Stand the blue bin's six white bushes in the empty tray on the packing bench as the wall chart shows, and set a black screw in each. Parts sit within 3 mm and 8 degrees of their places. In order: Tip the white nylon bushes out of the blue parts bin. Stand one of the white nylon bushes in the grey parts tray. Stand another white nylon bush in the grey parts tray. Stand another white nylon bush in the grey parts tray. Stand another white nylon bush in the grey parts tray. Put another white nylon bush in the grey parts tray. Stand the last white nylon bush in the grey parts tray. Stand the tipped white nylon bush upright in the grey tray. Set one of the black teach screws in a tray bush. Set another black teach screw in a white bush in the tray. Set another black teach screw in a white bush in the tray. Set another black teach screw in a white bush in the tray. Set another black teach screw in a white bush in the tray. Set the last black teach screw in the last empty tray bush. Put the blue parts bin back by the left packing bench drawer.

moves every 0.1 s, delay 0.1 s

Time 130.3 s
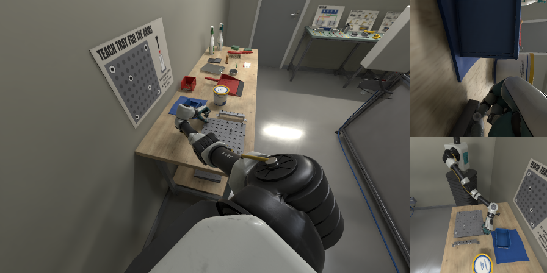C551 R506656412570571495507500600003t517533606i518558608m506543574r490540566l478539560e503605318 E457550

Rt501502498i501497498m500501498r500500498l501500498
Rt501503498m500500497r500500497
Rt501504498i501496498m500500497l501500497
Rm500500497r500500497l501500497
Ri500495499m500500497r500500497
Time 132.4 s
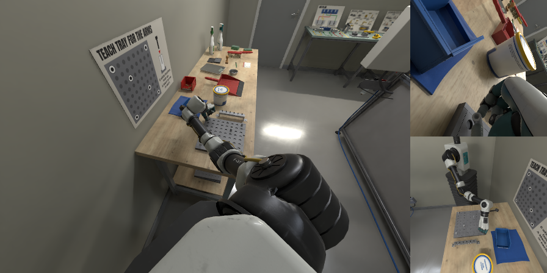C551 R506652412523597499524495597002t517534607i518558608m506543568r490542560l479540554e521614315 E457550

R503494498505506520500
R503494498505506521500
R502495499505506521500
R502497499505506520500
R502499499505506520500
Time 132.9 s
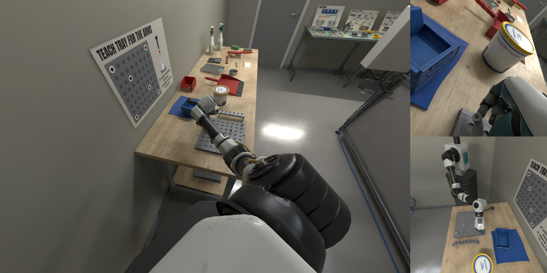C551 R506650412490599507535497594002t517534607i518558608m506543568r490542560l479540554e535617312 E457550

R502502498505505519500
R502505498504504516500
R502505498503503511500
hold
hold
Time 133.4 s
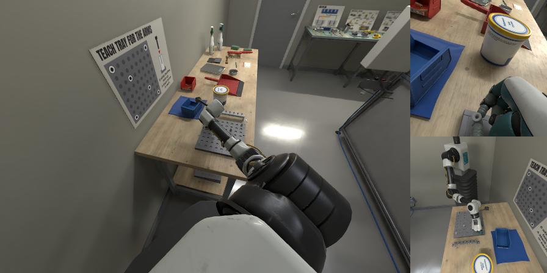C551 R506652412469594514541500591002t517534607i518558608m506543568r490542560l479540554e544617310 E457550

hold
hold
R499500500
R499502501
R499504500
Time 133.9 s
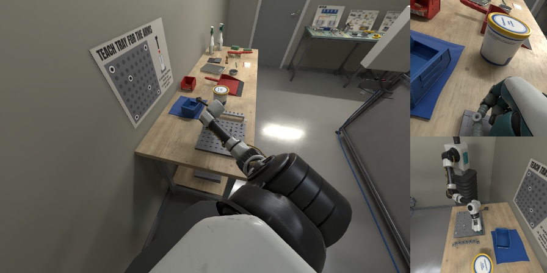C551 R506653412469594514541500591002t517534607i518558608m506543568r490542560l479540554e545617309 E457550

R499503500
R499502499501500501500
R498500500502500502500
R499500499502500503500
R499500499502500504500
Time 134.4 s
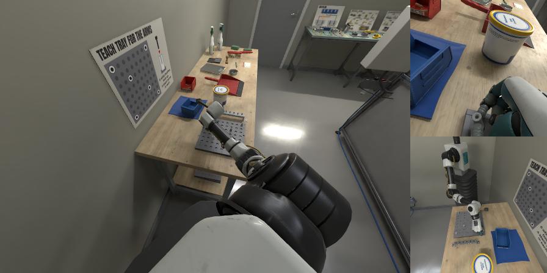C551 R505655413467593515541500591002t517534607i518558608m506543568r490542560l479540554e545618309 E457550

R500501498503500506500
R501501498504500509500
R502500498506500512500
R504500497507500514500
R504500497506500512500
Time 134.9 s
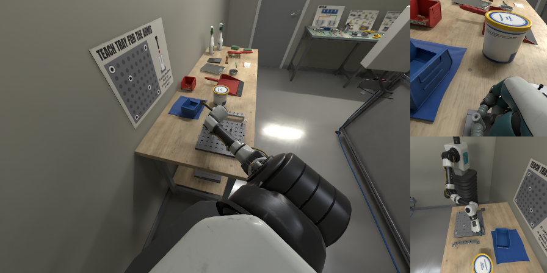C551 R505655413453585522541500591002t517534606i518558608m506543568r490542560l479540554e552618306 E457550

R503500497503500508500
R502499498502500504500
hold
hold
hold
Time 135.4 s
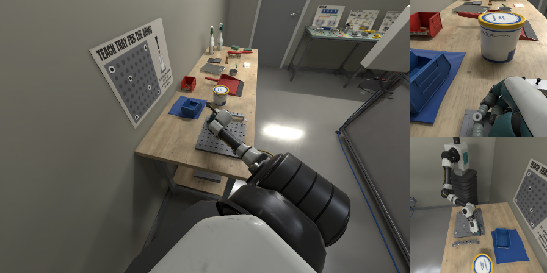C551 R506656413446581525541500591002t517534606i518558608m506543568r490542560l479540554e556618304 E457550

Ri500499499
Rt501500500i500499500
R499499499t500498500i500502500
Rt500495501i500504500
Rt499493501i499508500m500500502r500499502l500500501
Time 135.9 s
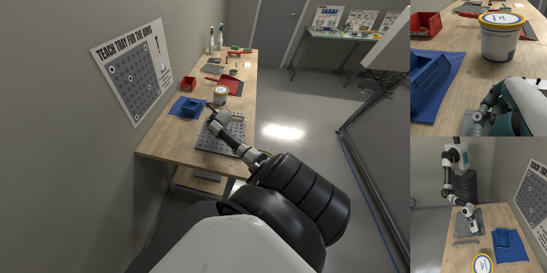C551 R506656413446581525541500591004t518532607i518559608m506543568r490542560l479540554e556618304 E457550

Rt500496500m500500504r500498503l500499502
Rt500499499i499504500m500500505r500499504l500499504
Rm500500504r500499503l500499504
Rr500500502l500500502
Rr500500502l501500502
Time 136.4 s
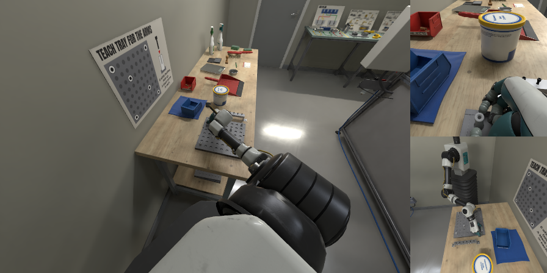C551 R506656413446581525541500591012t517528606i517566608m506543573r490540564l478539559e556618304 E457550

Rm500500501
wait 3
R500493499
R500485499
R500477499
R499475499
R499479499
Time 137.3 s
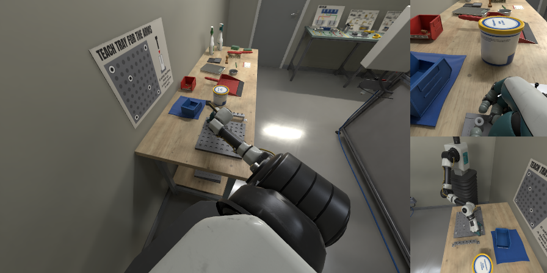C551 R506650412446581525541499591012t517528606i517566608m506543574r490540566l479539560e559616305 E457550

hold
hold
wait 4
Rt500500502i500501502
Rt501494508i499508510
Rt500480517i497523517
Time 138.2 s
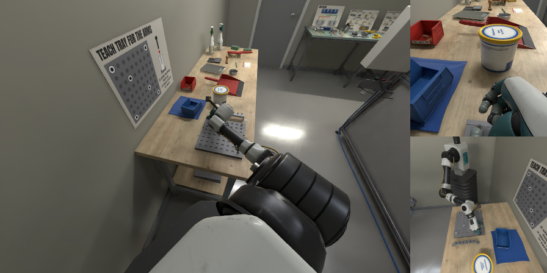C551 R506647412446581525541500591012t517528607i517567609m506543574r490540566l479539560e560615306 E457550

Rt499469516i498532513
Rt501470509i500526505
Rt498479500
Rt498489498i501507499
Ri500504499
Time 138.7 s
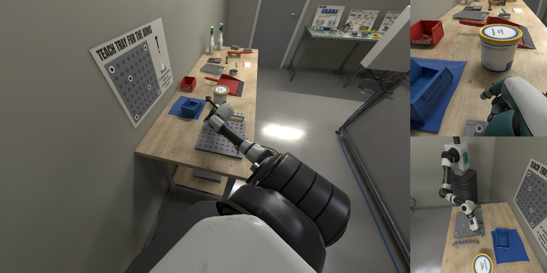C551 R506647412446581525541500591065t518492625i515602625m506543574r490540566l479539560e560615306 E457550

hold
hold
R502490501497499492500t500512501i500489501
R505483504494497485500t500517502
R508478508493496480500t500515501i500487501
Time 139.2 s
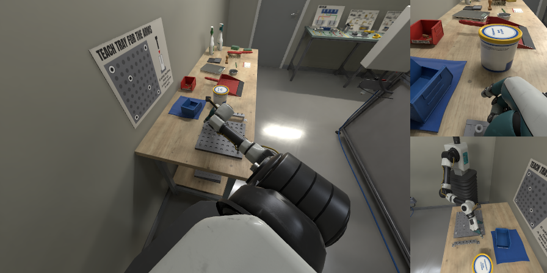C551 R507646413449582524541500591068t515490623i515603625m506543574r490540566l479539560e559615307 E457550

R512482510492496477500t500512500i500487500
R518487514491496473500t500511499i500487500
R522491516489495470500t500513500i500488500
R524495517489495469500t500512500i500488500
R523497516489495470500t500510500i500488500
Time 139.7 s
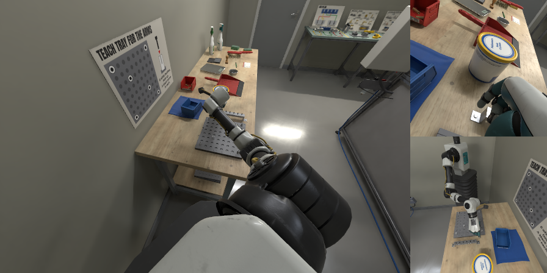C551 R517640419489599506533498594032t515515624i515579625m506543574r490540566l479539560e542609320 E457550

R521498514491495473500t500509500i500488500
R518499512492496476500t500508500i500488500
R513504508494497481500t500509500i500495500
R508507505496498485500t500503500i500495500
R504506502498498491500t500504500
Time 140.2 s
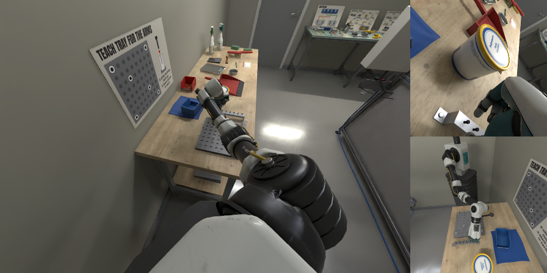C551 R526640424525596493526500596012t515527624i516564626m506543574r490540566l479539560e528603326 E457550

Rt500501500
Rt500506498i501494498m500500499r500500499l500500499
R501498498t500502499i500498499m500501500r500500501
Rt500505499i501495499m500500499r500500499
R501500499t500499501i500501501m500500501r500500501
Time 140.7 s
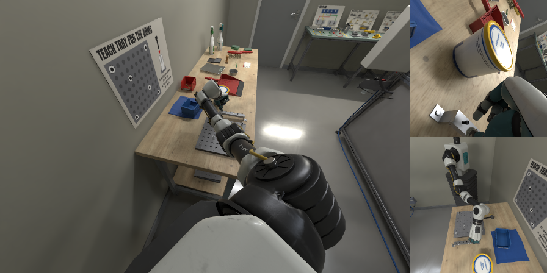C551 R528642425533594491524500597003t516533623i516558624m506543574r490540565l479539559e525601327 E457550

R502505500t500503499i500497499m500500499r500500498l500500499
R503508501t499498501i499504501m500500501r500500501l500500501
R502509500
R501506499r500500501
R500504498
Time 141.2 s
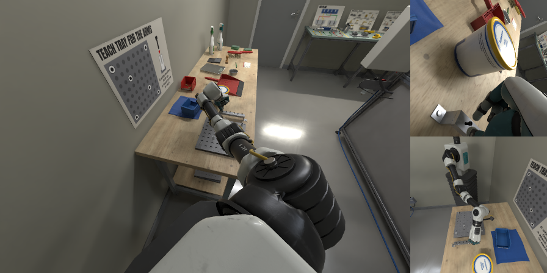C551 R529646426533594491525500597005t515532624i516561625m506544574r490540566l479539560e524601327 E457550

R500501498
hold
hold
hold
R500498498t500506500i500495500
hold
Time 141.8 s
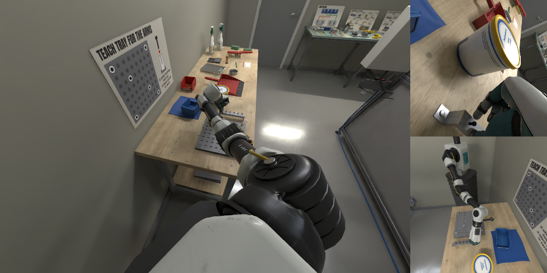C551 R529647426533594491525500597004t515533625i516560626m506544574r490540566l479539560e524601327 E457550

Rt500506500i500494500
Rt500505500i501494500
Rt500502500i500496500
Rt501504499i501495498m500500498r500500499l500500499
Rt501504498m500500497r500500497l500500498
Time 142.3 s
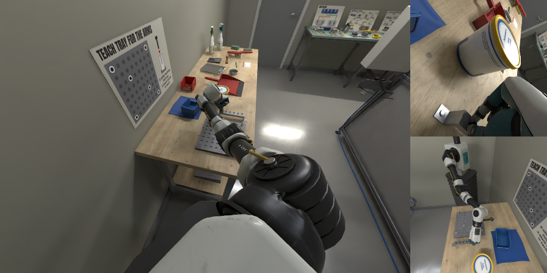C551 R529647426533594491525500597000t515537625i516556627m506544574r490540566l479539560e524601327 E457550

Ri501496498m500500497l501500497
Rm500500497r500500497
hold
Rt500503499r500501498l500501499
hold
hold
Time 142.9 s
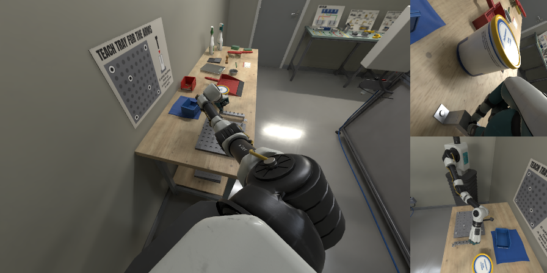C551 R529647426533594491525500597000t515538624i516556626m506544570r490540562l479540556e524601327 E457550

hold
R500498497
hold
hold
hold
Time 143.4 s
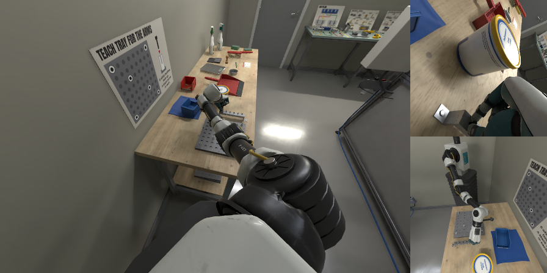C551 R529647426533594492525500597000t515538624i516557626m506544570r490541561l479540556e524601327 E457550

R499495497
R499493497
R499489497
R500488498
R496486496
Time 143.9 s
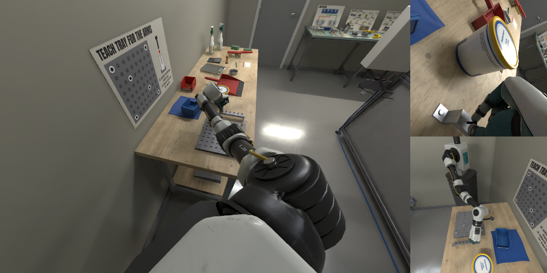C551 R528645425533594491524500597000t515538624i516556626m506544570r490541561l479540556e525602327 E457550

R491485492501500500500
R480488485
R472492479502501499500
R465496476
R466497476502500499500
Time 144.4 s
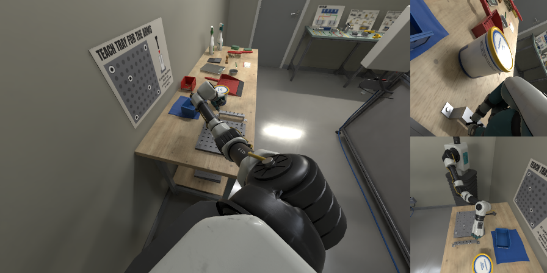C551 R520641420533594493525498597000t515538624i516556626m506544570r490541561l479540556e523605324 E457550

R469498479
R474500482
R482502487500500500500
R489504491
R495503495
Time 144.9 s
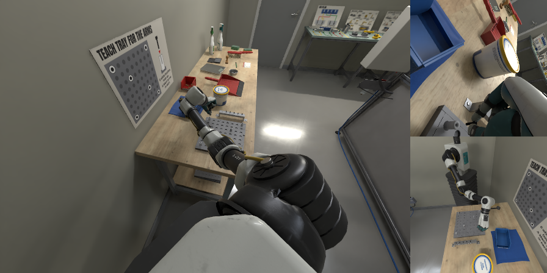C551 R508642412534594495525497597000t515538624i516556626m506544570r490541561l479540556e517611318 E457550

R498500497
hold
hold
R500498499501500500500
Rt501502499m500500499
hold
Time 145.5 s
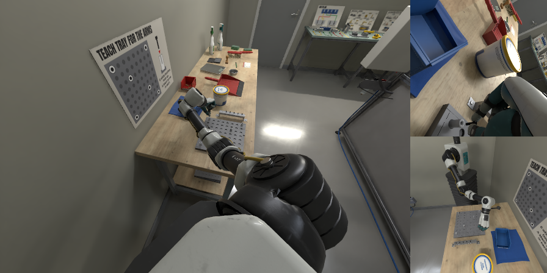C551 R507642412534594495525496597000t515538624i516556626m507544570r490541561l479540556e517611317 E457550

R499499499
R498502499
R498504500
R500503499
R501501499
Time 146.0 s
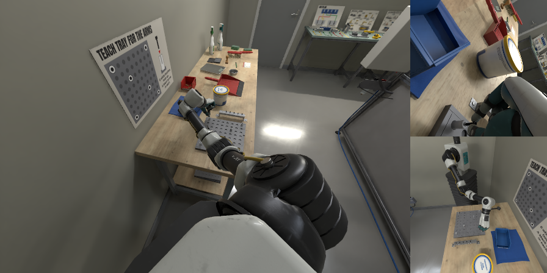C551 R507644412534594495525496597000t515537624i516555626m507544569r490541561l479540556e516611317 E457550

R501500499
R501500499
R501501499
R500501499
R500502498
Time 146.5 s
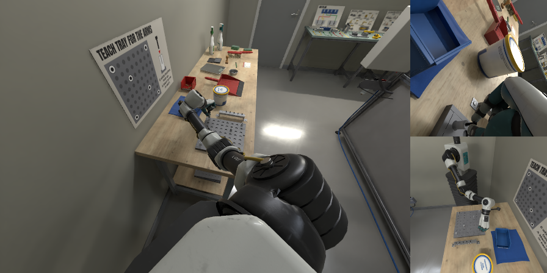C551 R507645412534594495525496597000t515537624i516555626m507544569r490541561l479540556e516611317 E457550

R499502498
R500501498
hold
hold
hold
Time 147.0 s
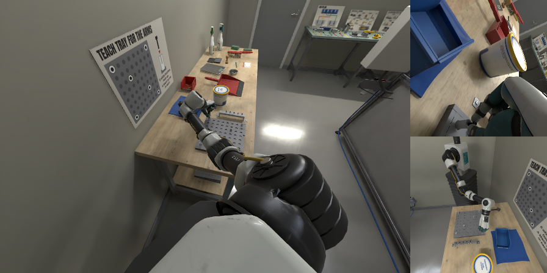C551 R507646412534594495525496597000t515537624i516555626m507544569r490541561l479540556e516611317 E457550

R500499498i500498499
Rt500501500i500499500
R500500498t500499500i500501500
Rt500497500i500503500
Rt500495500i500504500
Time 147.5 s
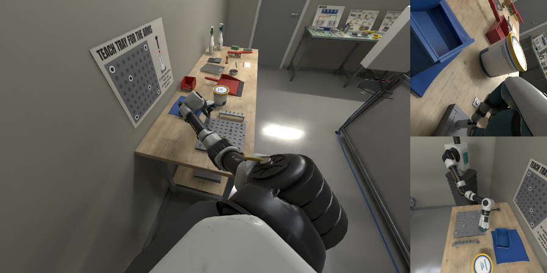C551 R507647412534594495525496597000t515536624i516556626m507544569r490541561l479540556e516611317 E457550

R500496499
R501490499t500499500i499504500m500500502r500500502l500500501
R505483500l500500502
R515482501t500500501m500500502r500499503
R528486503499500500500m500500502r500500502l500500502
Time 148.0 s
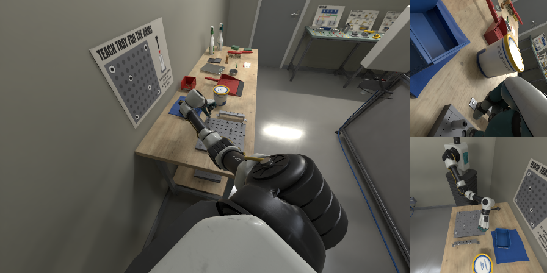C551 R508643412534594495525496597005t515533624i516561626m507544571r490541563l478540557e517611317 E457550

R540493504t500499500m500500502r500500502
R548496506m500500502
R553497507499500501500m500500502l500499501
R555497507
R553497507499500500500
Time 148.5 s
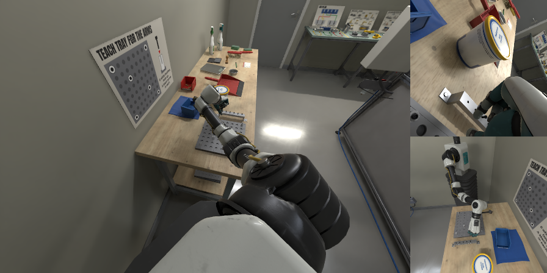C551 R532641416533594493525498597006t515532624i515562626m507544574r490541566l478539560e536609320 E457550

R548498506499500500500l501500500
R542498505
R536501504
R528506502499500500500
R519510501
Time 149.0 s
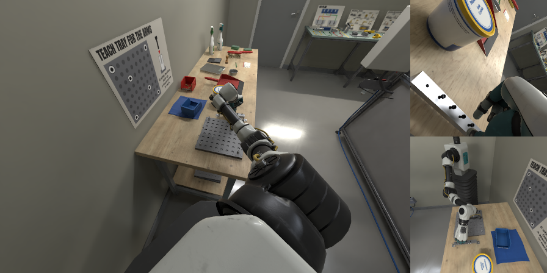C551 R551643419533594492525500597006t515532624i515562626m507544574r490541566l479539560e550605321 E457550

R509511500
R503510499
R500506499
hold
hold
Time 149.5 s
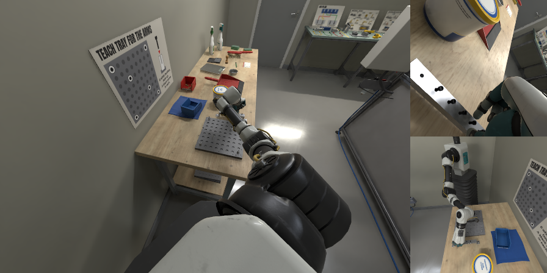C551 R554647419533594491525500597006t515532624i515562626m507544574r490541566l479539560e551605321 E457550

hold
hold
hold
R499498499
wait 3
Rt500505500i501494500
hold
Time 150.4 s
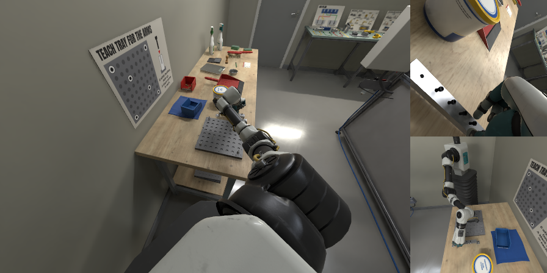C551 R553647419533594492525500597006t515532624i515562626m507544574r490541566l479539560e550605321 E457550

Ri501494500
Rt500504500i501494500
Rt500504500i500499499
Rt500501500i500498499
Rt500503499i500494498m500500499r500500499l500500499
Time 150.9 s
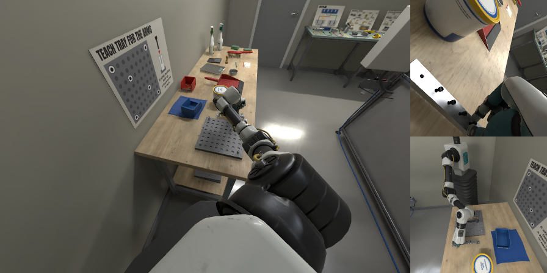C551 R553647419533594492525500597000t515537625i516557626m507544574r490541566l479539560e550605321 E457550

Rt500502499i501492498m500500497r500500498l500500498
Rr500500497l500500497
Ri501493498m500500497
Rr500500498
Rm500500498l500501499
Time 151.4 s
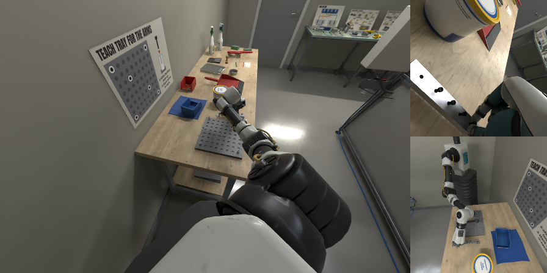C551 R553647419533594492525500597000t515537624i516556626m507544570r490540562l479539557e550605321 E457550

Ri501494498
R499497498
R499495498
R499493498
R500490498
R500488497
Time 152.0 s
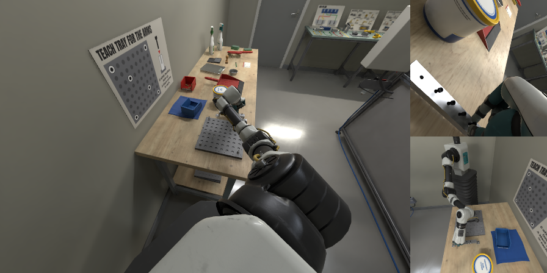C551 R553646419533594492525500597000t515536625i516555626m507544569r490540562l479540556e551605321 E457550

R501486495501502500500
R501486490501504500500
R504489480501506500500
R506492471502507500500
R507495465502508500500
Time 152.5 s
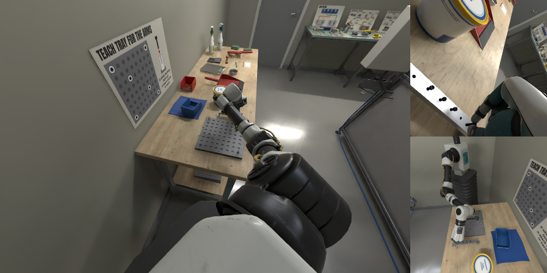C551 R554641414533594491530499595000t515536625i516554626m507544569r490540562l479540556e559605317 E457550

R507496465501508500500
R506498469501507499500
R504500475500505499500
R502503482500503499500t501504499i501497499
R502504489500502500500
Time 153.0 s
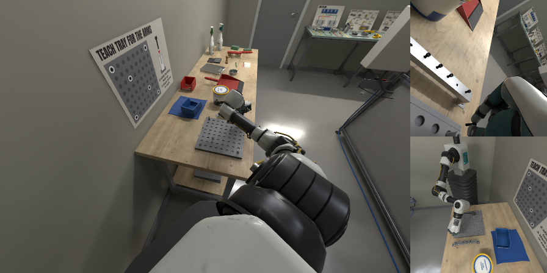C551 R557641400533594490540496592000t515536625i516554626m507544569r490540562l479540556e572602312 E457550

R501503494
R500500497499501500500
hold
hold
hold
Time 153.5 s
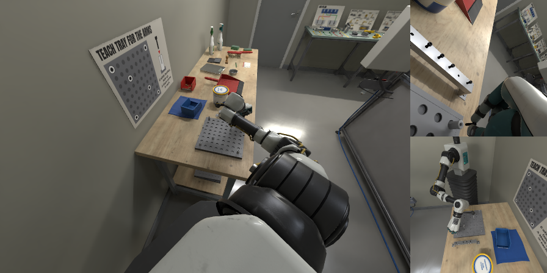C551 R557642398533594489541496591000t515536625i517555626m507544569r490540562l479540556e573602311 E457550

hold
hold
R499499499
hold
R499499500
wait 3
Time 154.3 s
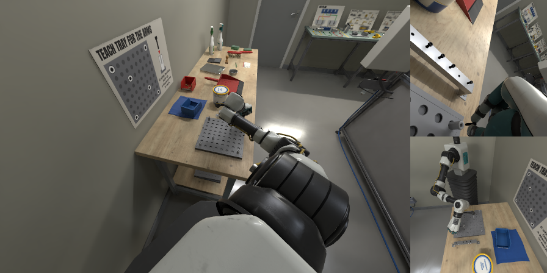C551 R557642399533594489541496591000t515536625i517555626m507544569r490540562l479540556e572602311 E457550

R499501498
R498503498
R498504499
R499502500
R501501500
R501501499
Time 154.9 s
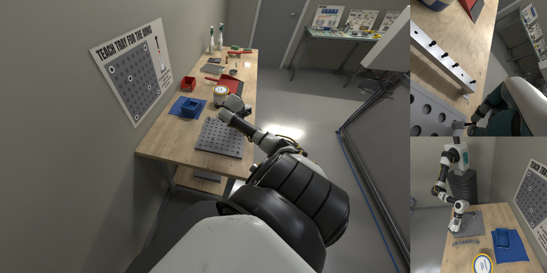C551 R557644398533594489541496591000t515536625i517555626m507544569r490540562l479540556e571604310 E457550

R501501499
R500501499
R499502499
R499503499
hold
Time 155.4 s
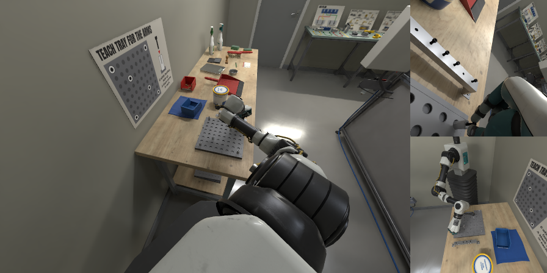C551 R558646398533594489541496591000t515536625i517555626m507544569r490540562l479540556e571604310 E457550

hold
R499498499
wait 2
R499499499t501502499i500498499
R499500499t500501500i500499500
Rt500498500i500502500
Rt500495500i500504500
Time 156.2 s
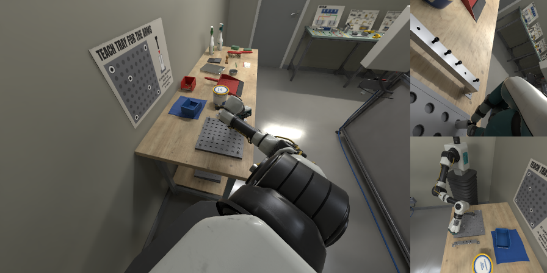C551 R558647398533594489541496591000t515536625i517555626m507544569r490540562l479540556e571605310 E457550

Rt500494500i499507500m500500501r500500501l500500501
R499497500t500497500i499506500m500500503r500500502l500500502
R500490501500499500500i499503500m500500502
R500483505500498500500t500501500m500500502r500500502
R501482516500496500500m500500502r500500502l500500501
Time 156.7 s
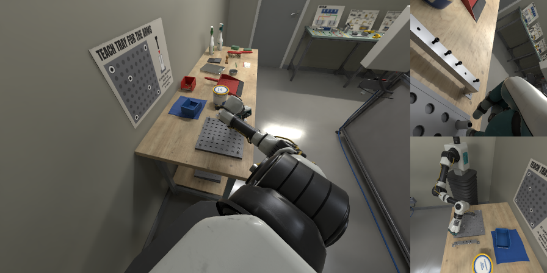C551 R558645399533594489541496591006t515531625i516562626m507544572r490540564l478540558e572603311 E457550

R502488528499493501500
R503495536498491501500m499500502
R503499537498491501500r500500501l500499501
R502505530499492500500
R501510521499493500500
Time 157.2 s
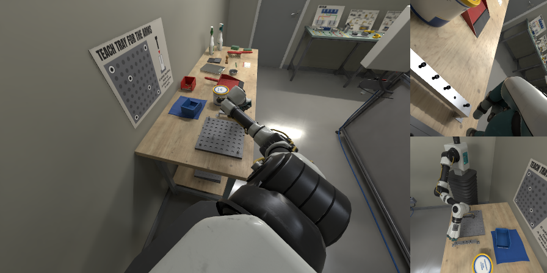C551 R559642412533594490531499595006t515532625i516562626m506544574r490540565l478540559e564603317 E457550

R501513510
R500511503l501500500
R500506499
hold
hold
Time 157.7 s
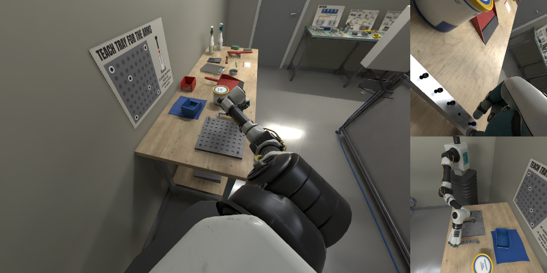C551 R559647418533594491525500597006t515532625i516562626m506544574r490540566l479539559e557604319 E457550

hold
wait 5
Rt500505500i501494500
hold
Rt500505500i501494500
Rt500505500i500494500
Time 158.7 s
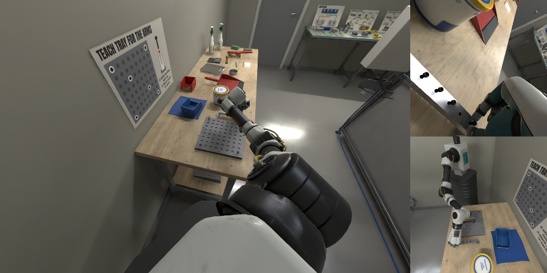C551 R560647418533594491525500597000t515536625i516557626m506544574r490540566l479539559e557604319 E457550

Rt500505500i500499500
Rt500502499i500496498
Rt501504498i501494498m500500498r500500498l500500499
Rm501500497r500500497l500500498
hold
